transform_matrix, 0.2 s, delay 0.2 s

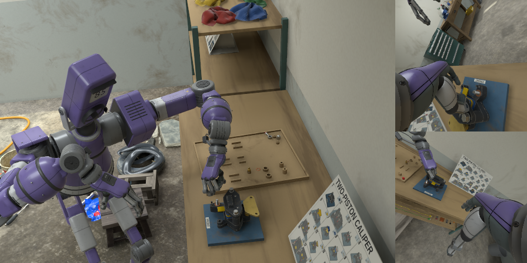R 481 -55 1089, 0 1 -100, 67 74 1, 96, tips 15 -12 123, 21 106 124, 4 106 125, -13 107 122. L 474 302 945, 32 11 -94, -34 94 0, 16, tips 17 -25 107, 17 -68 108, 6 -43 74, -10 -40 66. Base. Camera 1479 -371 2014, -71 43 -55, 56 83 -7
right matrix: -0.739 0.674 0.000 0.481 0.674 0.739 0.007 -0.055 0.004 0.005 -1.000 1.089; gripper: 0.096; thumb: 0.015 -0.012 0.123; index: 0.021 0.106 0.124; middle: 0.004 0.106 0.125; ring: -0.013 0.107 0.122
left matrix: -0.884 -0.337 0.324 0.474 -0.318 0.941 0.112 0.302 -0.343 -0.004 -0.939 0.945; gripper: 0.016; thumb: 0.017 -0.025 0.107; index: 0.017 -0.068 0.108; middle: 0.006 -0.043 0.074; ring: -0.010 -0.040 0.066
base: 0.000 0.000 0.000

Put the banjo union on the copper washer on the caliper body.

left matrix: -0.884 -0.337 0.324 0.474 -0.318 0.941 0.112 0.302 -0.342 -0.004 -0.940 0.946; gripper: 0.015; thumb: 0.016 -0.025 0.107; ring: -0.010 -0.040 0.065
base: -0.009 0.004 -0.009
